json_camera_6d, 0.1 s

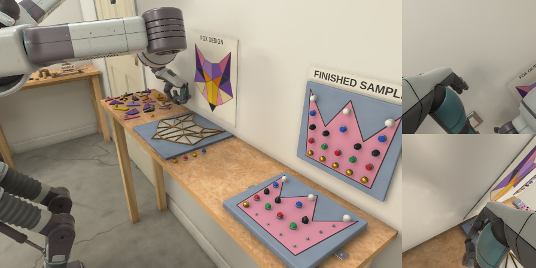R -102 -134 1282, 4 89 45, 89 17 -41, 0, tips 24 43 134, 27 70 136, 9 55 84. L -285 -560 1115, 33 73 59, -82 53 -20, 119, tips 22 14 152, 30 -130 154, 6 -130 154. Base. Camera 1346, -3 -89 -46
{"right": {"position": [-0.102, -0.134, 1.282], "rotation": [0.446, -0.420, 0.790, 0.894, 0.174, -0.412], "gripper": 0.000, "thumb": [0.024, 0.043, 0.134], "index": [0.027, 0.070, 0.136], "middle": [0.009, 0.055, 0.084]}, "left": {"position": [-0.285, -0.560, 1.115], "rotation": [0.460, 0.421, -0.782, -0.823, 0.532, -0.198], "gripper": 0.119, "thumb": [0.022, 0.014, 0.152], "index": [0.030, -0.130, 0.154], "middle": [0.006, -0.130, 0.154]}, "base": [0.000, 0.000, 0.000]}

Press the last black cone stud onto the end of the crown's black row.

{"right": {"position": [-0.079, -0.117, 1.239], "rotation": [0.434, -0.422, 0.796, 0.900, 0.169, -0.401], "gripper": 0.000, "thumb": [0.025, 0.053, 0.130], "index": [0.029, 0.062, 0.131], "middle": [0.009, 0.055, 0.082]}, "left": {"position": [-0.284, -0.560, 1.114], "rotation": [0.460, 0.422, -0.781, -0.823, 0.532, -0.198], "gripper": 0.119, "thumb": [0.022, 0.014, 0.152], "index": [0.030, -0.130, 0.154], "middle": [0.006, -0.130, 0.154]}, "base": [0.000, 0.000, 0.000]}
